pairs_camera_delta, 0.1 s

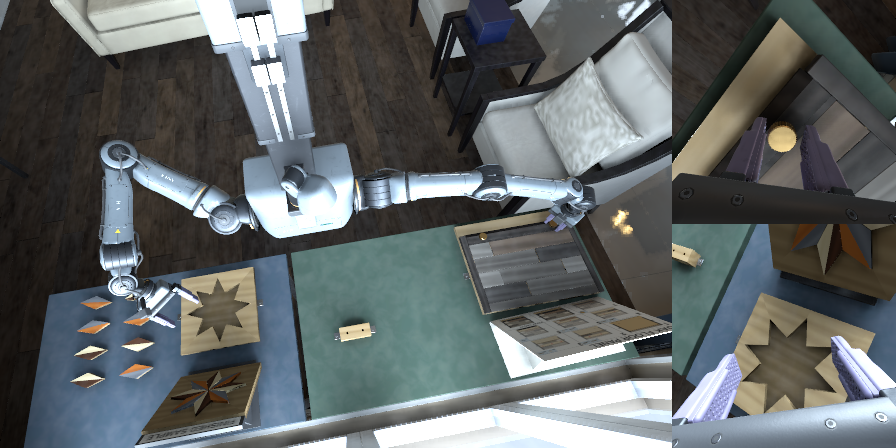R -486 276 1115, 54 57 62, -69 72 -7, 94. L 846 -1 1363, 10 40 91, 64 67 -37, 37. Base. Camera 1331, -4 -41 -91

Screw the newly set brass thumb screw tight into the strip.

R: position x=+0 y=+0 z=+0 | L: position x=+0 y=+1 z=+0 rotation rx=+0.1 ry=+0.1 rz=-0.1 grip=-37 | base forward=+0 left=+0 turn_left=+0.0
